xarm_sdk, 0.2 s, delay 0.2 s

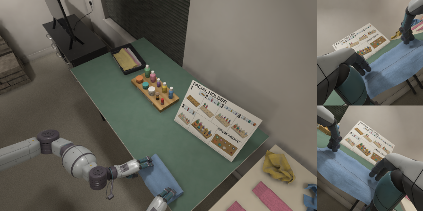R 833 -341 6, 52 9 -85, 84 14 53, 92, tips 21 2 153, 30 114 155, 5 114 154. L 840 -147 2, 52 -9 -85, -84 15 -52, 91, tips 21 -2 153, 30 -114 154, 6 -114 155. Base. Camera 698 -482 1054, 37 48 -80, 79 -62 -1
right.set_servo_cartesian([832.5, -341.1, 6.1, 148.2, 0.0, 99.6])
right.set_gripper_position(658)
right.move_thumb(21.3, 1.7, 153.5)
right.move_index(30.1, 114.4, 154.5)
right.move_middle(5.4, 114.1, 154.5)
left.set_servo_cartesian([840.4, -147.2, 2.1, -148.3, 0.0, -100.2])
left.set_gripper_position(651)
left.move_thumb(21.4, -2.2, 153.0)
left.move_index(30.2, -113.7, 154.5)
left.move_middle(5.6, -113.8, 154.7)
base.move(0.0, 0.0, 0.0)

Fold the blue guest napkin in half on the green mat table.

right.set_servo_cartesian([832.2, -341.9, -7.8, 147.1, 0.4, 99.6])
right.set_gripper_position(657)
right.move_thumb(21.4, 1.2, 153.6)
right.move_middle(5.4, 114.2, 154.4)
left.set_servo_cartesian([842.7, -147.3, -9.6, -147.2, 0.0, -100.7])
left.move_thumb(21.3, -2.0, 153.0)
left.move_index(30.3, -112.9, 154.9)
left.move_middle(5.5, -114.0, 154.8)
base.move(0.1, -0.1, 0.0)
